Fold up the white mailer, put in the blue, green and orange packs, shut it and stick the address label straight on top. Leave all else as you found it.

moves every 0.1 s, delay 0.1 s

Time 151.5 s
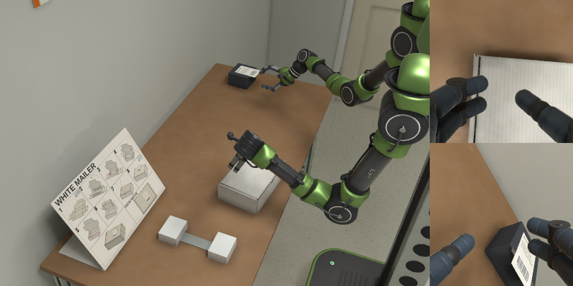C539 R555787729413534535487415550050t500466645i512533646m488533647e640748641 L518772561473590533553486583026t500522645i512479646m488479647e598760501

B516446498
B515451498
B512460498
B508472499
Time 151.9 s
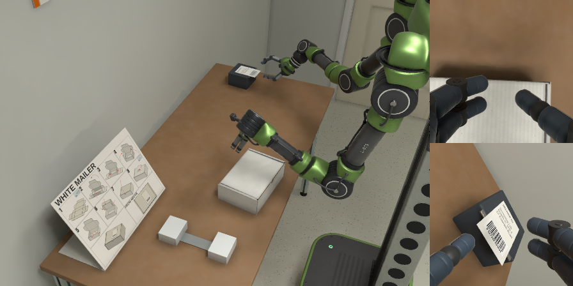C539 R559788753413534535488415551050t500466645i512533646m488533647e643748663 L521772585473590533554486583026t500522645i512479646m488479647e600760523

B504486500
hold
R500497496
hold
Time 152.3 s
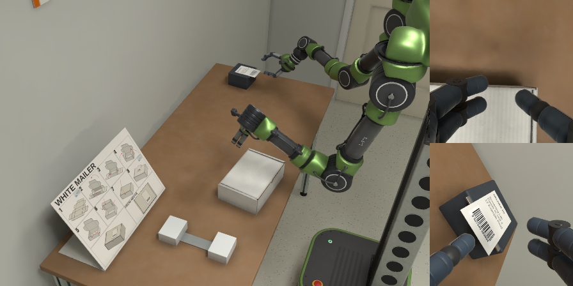C539 R559787755413534536488415551050t500466645i512533646m488533647e643749666 L521771587473590533554486583026t500522645i512479646m488479647e601760527

hold
hold
hold
hold
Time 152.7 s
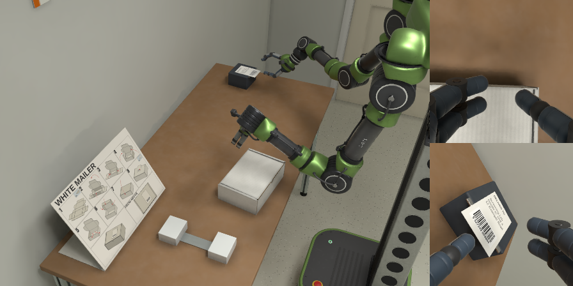C539 R559788756413534536488415551050t500466645i512533646m488533647e643748667 L521772588473590533554486583026t500522645i512479646m488479647e600760527

hold
R499507498509496501500t500501500i500499500m500498500
R498517499518491501500t500505500i500495500m500495500
R497527501528486502500
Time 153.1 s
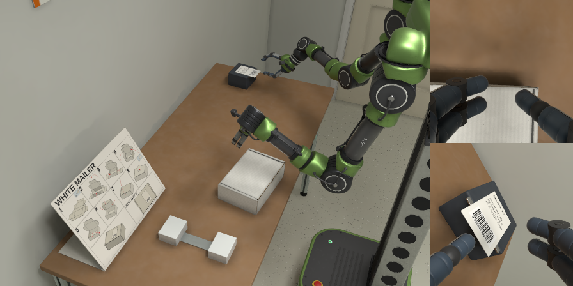C539 R559790756411530535486411543048t500467645i512531646m488531647e643749666 L521771587473590533554486583026t500522645i512479646m488479647e601760527

R495530502532485503500t500505500i500495500m500495500
R490528504529488505500t500505500i500495500m500495500
R484522507523492507500t500505500i500495500m500495500
R480514509516496509500t500504500i500495500m500495500
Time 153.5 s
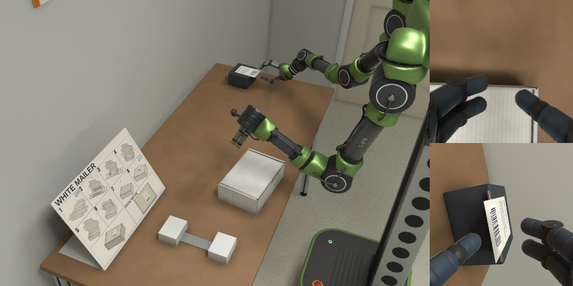C539 R555799757405514528488401510035t500473645i512525646m488525647e642747669 L521771588473590533554486583026t500522645i512479646m488479647e601760527

R480509510511499509500t500504500i500495500m500495500
R486505507506500507500t500504500i500495500m500495500
Rt500504500i500495500m500495500
R499499501t500504500i500495500m500495500
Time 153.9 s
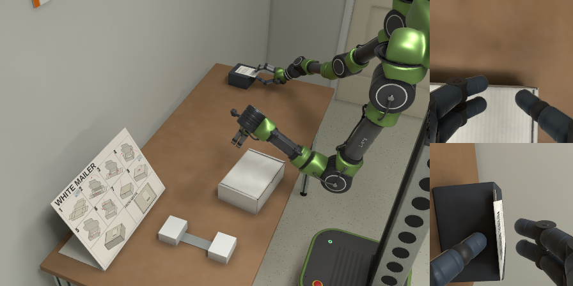C539 R550801760404503527497400501024t500478645i512519646m488520647e637739677 L521772588473590533554486583026t500522645i512479646m488479647e601760527

Rt500504500i500495500m500495500
Rt500504500i500495500m500495500
Rt500504500i500495500m500495500
Rt500504500i500495500m500495500
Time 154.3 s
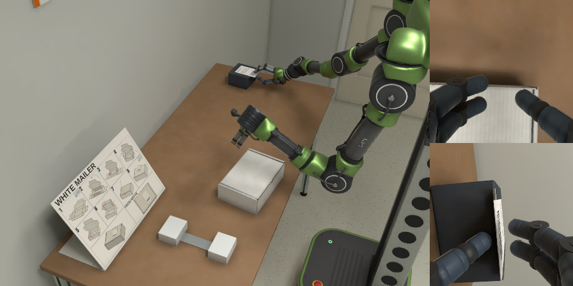C539 R550801760404503528497400501014t500483645i512514647m488514647e637739678 L521771588473590533554486583026t500522645i512479646m488479647e601760527

Rt500504500i500495500m500495500
Rt500504500i500495500m500495500
Rt500504500i500495500m500495500
Rt500504500i500495500m500495500
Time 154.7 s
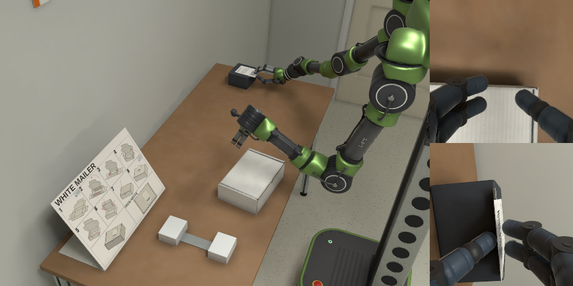C539 R550801760404503528497400501004t500488645i512508647m488508647e637739678 L521772588473590533554486583026t500522645i512479646m488479647e601760527

Rt500504500i500496500m500496500
R501498498t500504500
Rt500502500i500499500m500499500
Rt500510495i500491496m500491496
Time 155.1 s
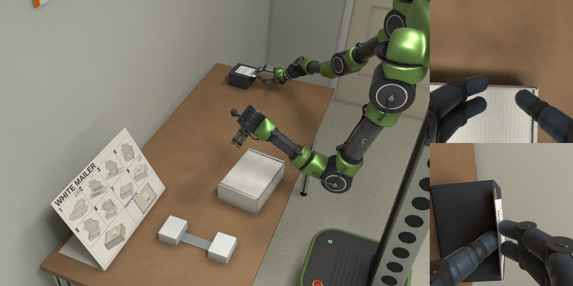C539 R550801760404503528497400501000t500490646i512506647m488506647e637739677 L521772588473590533554486583026t500522645i512479646m488479647e601760527

Rt500520488i500482490m500482490
Rt500528481i500476485m500476485
R501498498t500526483i500477486m500477486
Rm500477487
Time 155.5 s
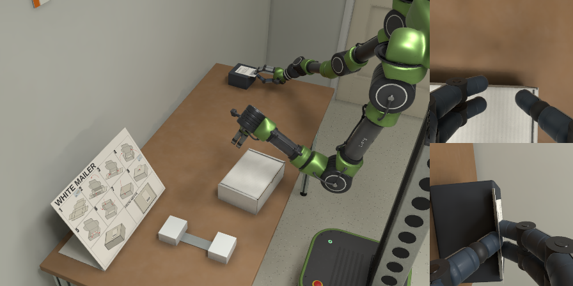C539 R550801760404503528497400501000t500493644i512504646m488504646e637739677 L521772588473590533554486583026t500522645i512479646m488479647e601760527

Ri500477487
R502498498
hold
hold
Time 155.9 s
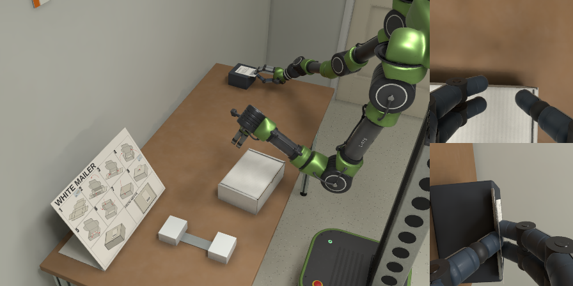C539 R550801760404503527497400501000t500493644i512504646m488504646e637739677 L521772588473590533554486583026t500522645i512479646m488479647e601760527

R502499498
hold
hold
hold
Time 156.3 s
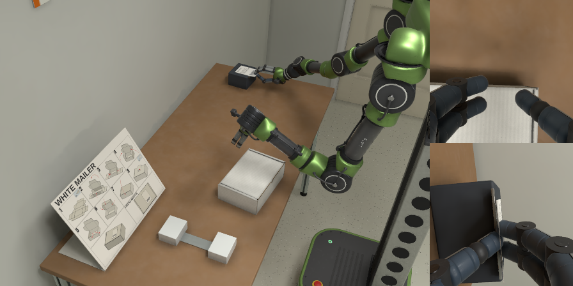C539 R550801760404503528497400501000t500493644i512504646m488504646e637739677 L521772588473590533554486583026t500522645i512479646m488479647e601760527

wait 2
R502496497499500499500
R503490497498500497500
R505483496497500495500
R507477495497500493500
R508471494496500491500
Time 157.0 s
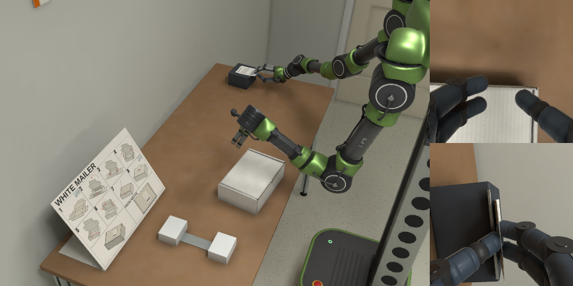C539 R551798760404507527493400503000t500493644i512504646m488504646e639743672 L521772588473590533554486583026t500522645i512479646m488479647e601760527

R509466494495500490500
R511461493494500489500
R513458493494500489500
R521460488495500490500
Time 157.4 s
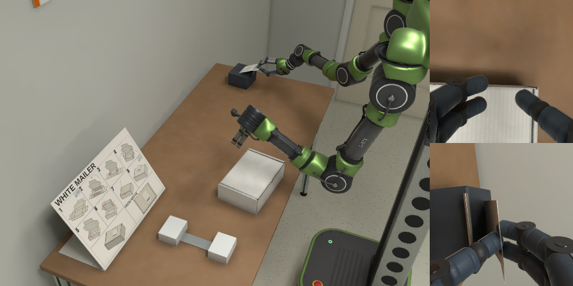C539 R554787758406520527482402509000t500493644i512504646m488504646e642747667 L521772588473590533554486583026t500522645i512479646m488479647e601760527

R533466481497500493500
R540476468498500496500
R537483456498500497500
R527489450497500497500
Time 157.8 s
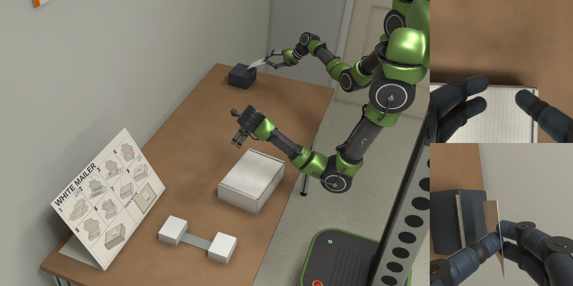C539 R564777751408529526473404513000t500493644i512504646m488504646e648753659 L521772588473590533554486583026t500522645i512479646m488479647e601760527

R515493450497500496500
R505496448497500496500
R500498442497500496500t500524485i500476486m500477486
R499499439498500495500
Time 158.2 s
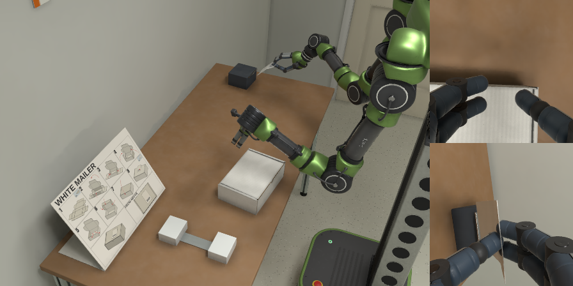C539 R569775735410535526469406516000t500493644i512504646m488504646e652759646 L521772588473590533554486583026t500522645i512479646m488479647e600760527

R500498443499500496500
R500498445499501496500
R500498443499501497500
R499499441500501497500
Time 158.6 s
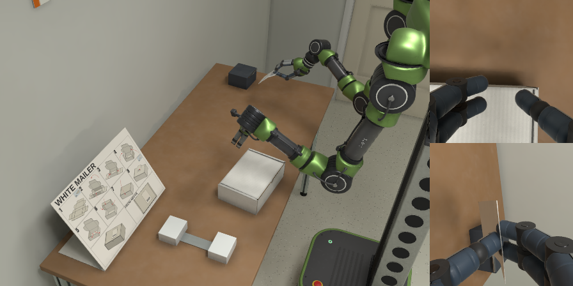C539 R569775716412540527464409518000t500493644i512504646m488504646e657762632 L521771588473590533554486583026t500522645i512479646m488479647e600760527

R499499443500501497500
R500498445501501498500
R500498446501501498500
R500499444501501499500
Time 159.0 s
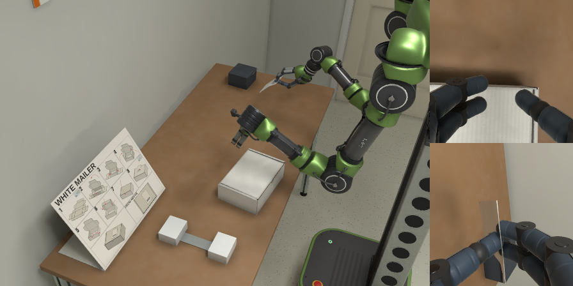C539 R569775697414543528461410518000t500493644i512504646m488504646e665763621 L521772588473590533554486583026t500522645i512479646m488479647e600760527

R500499441501501500500
R500499442502501501500
R500499446502501501500
R500499446502501501500
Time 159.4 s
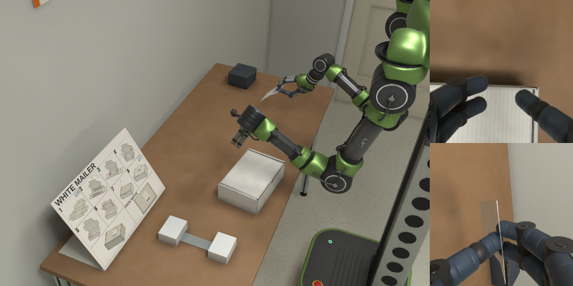C539 R569775678415543531461410518000t500493644i512504646m488504646e676762613 L521772587473590533554486583026t500522645i512479646m488479647e600760527

R500499442502501502500
R500499441502501503500
R501499445502501504500
R501499446501501504500
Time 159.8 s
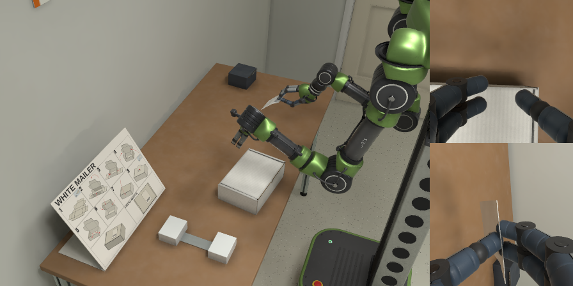C539 R569775659415540534463408516000t500493644i512504646m488504646e688759612 L521772587473590533554486583026t500522645i512479646m488479647e600760527

R500500442501500505500
R500500437501500506500
R500500433500500507500
R501499436500500508500
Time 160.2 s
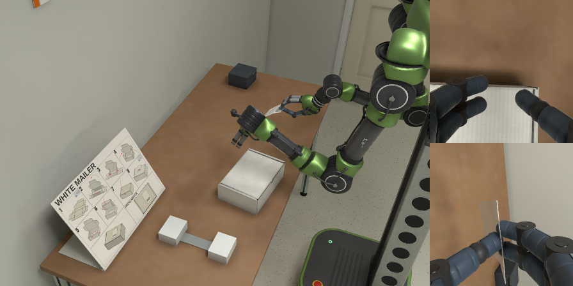C539 R569775640413535535468406515000t500493644i512504646m488504646e696757622 L521772587473590533554486583026t500522645i512479646m488479647e600760527

R501500446500500507500
R501500462
R500499479
R501499491
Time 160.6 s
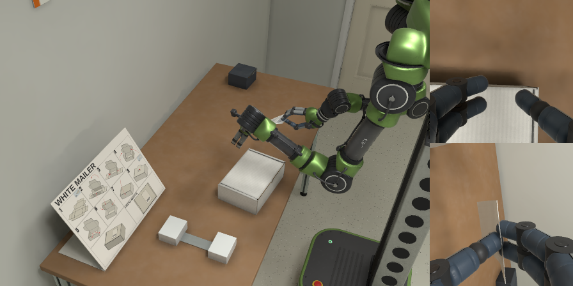C539 R569775623411529536475404515000t500493644i512504646m488504646e695757631 L521772588473590533554486583026t500522645i512479646m488479647e600760527

hold
hold
hold
hold
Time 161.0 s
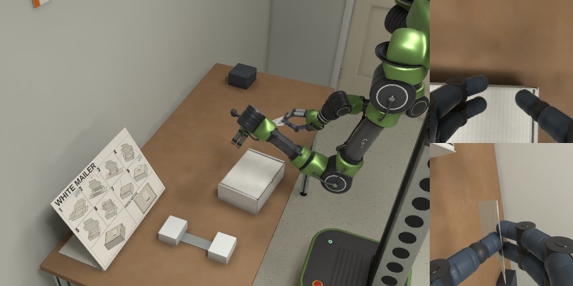C539 R569774622411529535475404515000t500493644i512504646m488504646e695757631 L521772587473590533554486583026t500522645i512479646m488479647e600760527

hold
R500501500
R500501501
hold
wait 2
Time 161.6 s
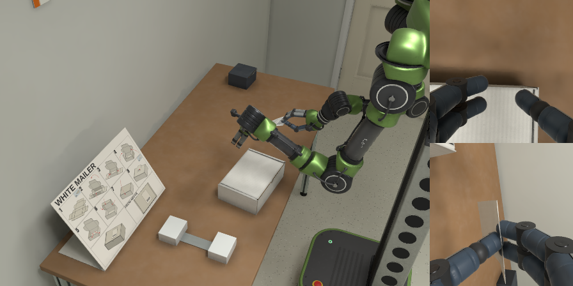C539 R569775622411529535475404515000t500493644i512504646m488504646e695757631 L521772587473590533554486583026t500522645i512479646m488479647e600760527

Rt500523486i500475485m500476486 B500501500
B498509504
B494524510
B490537515
B488543517
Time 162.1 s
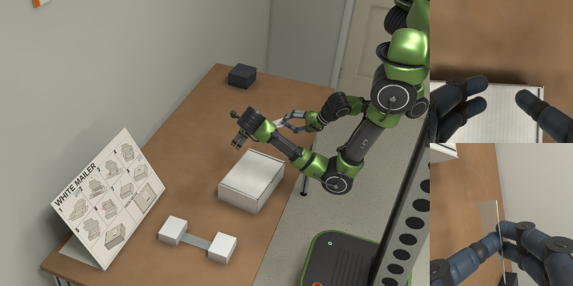C539 R567775616410529533475404515000t500493644i512504646m488504646e692757623 L520772580472591532552487584026t500522645i512479646m488479647e600760517

B489539516
B493527511
hold
hold
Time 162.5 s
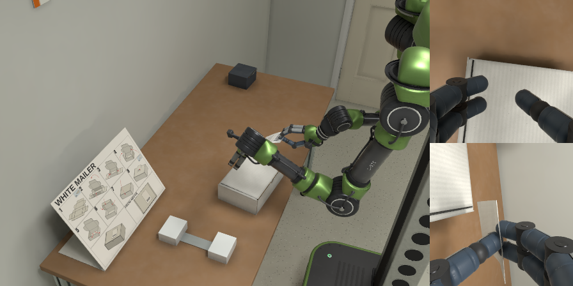C539 R563774592409529530474404513000t500493644i512504646m488504646e688757611 L517772555471590532549485586026t500522645i512479646m488479647e600760502

hold
hold
hold
hold
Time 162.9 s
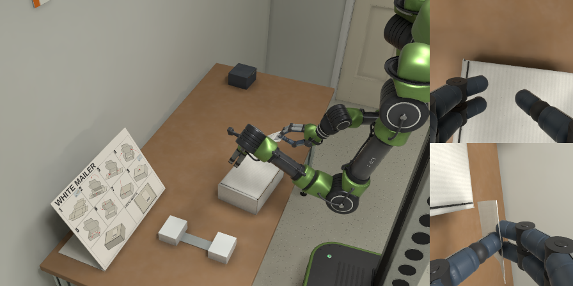C539 R563775597409529530474404514000t500493644i512504646m488504646e688757612 L518772560471590531549486586026t500522645i512479646m488479647e600760503

hold
hold
hold
hold
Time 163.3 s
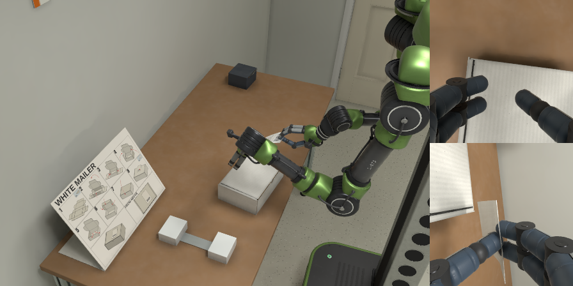C539 R563775595409529530474404514000t500493644i512504646m488504646e688757612 L517772558471590532549486586026t500522645i512479646m488479647e600760503

hold
hold
R493500490
R486502482
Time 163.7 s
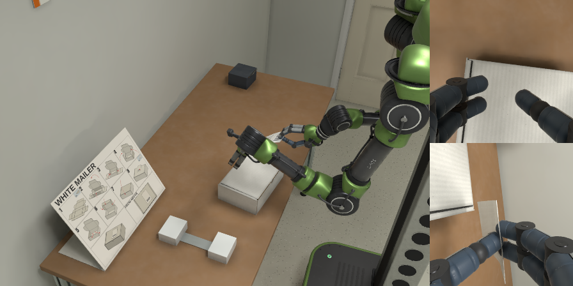C539 R563775596409529530474404514000t500493644i512504646m488504646e688758612 L518772558471590531549486586026t500522645i512479646m488479647e600760503

R480503475
R478503473
R477502473
R477502473
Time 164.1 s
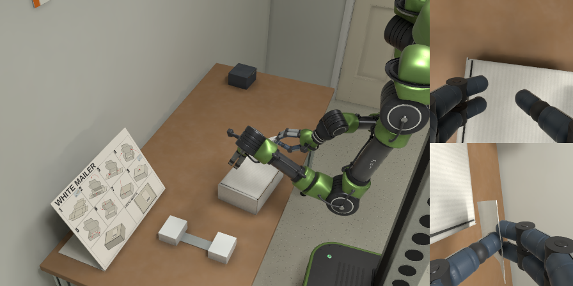C539 R556776588409529530474404514000t500493644i512504646m488504646e677761610 L517772559471590531549486586026t500522645i512479646m488479647e600760503

R478504473
R477505471
R476508467
R476511464499500500500 L501500502499500500500
